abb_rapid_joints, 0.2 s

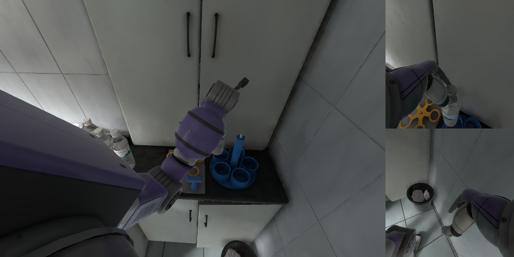R joints -22 27 -25 76 -19 -15 74, 116 -227 605, -14 24 -96, 95 -25 -20, 25, tips 15 19 125, 15 75 126, 7 44 74, -10 40 66. L joints 35 12 -3 109 -19 -99 82, 532 306 1094, 55 -12 -83, -20 -98 0, 14, tips 16 -26 124, 15 -65 125, 7 -45 62, -10 -44 55. Torso joints 541. Base. Head 40 40. Camera 67 55 1445, 59 49 -64, 64 -77 0
T_ROB_R: MoveAbsJ [-21.6,26.9,-25.5,75.8,-19.3,-15.4,74.3], vmax, fine, tool0;
T_ROB_R: g_MoveTo 25.0;
T_ROB_R: Set_thumb [14.8,19.2,124.5];
T_ROB_R: Set_index [15.1,74.6,125.6];
T_ROB_R: Set_middle [6.5,43.9,73.7];
T_ROB_R: Set_ring [-10.4,40.0,66.3];
T_ROB_L: MoveAbsJ [35.2,11.9,-2.8,109.2,-18.9,-98.9,81.5], vmax, fine, tool0;
T_ROB_L: g_MoveTo 13.8;
T_ROB_L: Set_thumb [15.8,-25.8,124.2];
T_ROB_L: Set_index [15.0,-64.7,125.3];
T_ROB_L: Set_middle [6.9,-44.6,62.5];
T_ROB_L: Set_ring [-10.0,-43.7,55.4];
Set_torso [541.3];
Set_base [0.0,0.0,0.0];
Set_head [40.0,40.1];

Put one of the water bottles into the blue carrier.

T_ROB_R: MoveAbsJ [-21.7,26.9,-25.4,75.8,-19.4,-15.3,74.3], vmax, fine, tool0;
T_ROB_R: Set_thumb [15.0,19.5,124.7];
T_ROB_R: Set_index [15.0,74.6,125.6];
T_ROB_R: Set_middle [6.5,44.0,73.9];
T_ROB_R: Set_ring [-10.4,40.0,65.5];
T_ROB_L: MoveAbsJ [40.0,11.8,-9.0,103.1,-17.4,-97.8,85.9], vmax, fine, tool0;
T_ROB_L: g_MoveTo 0.5;
T_ROB_L: Set_thumb [21.0,-61.1,109.8];
T_ROB_L: Set_index [21.5,-30.3,109.5];
T_ROB_L: Set_middle [6.8,-44.4,62.7];
T_ROB_L: Set_ring [-10.0,-43.8,55.4];
Set_base [-0.2,0.0,0.0];
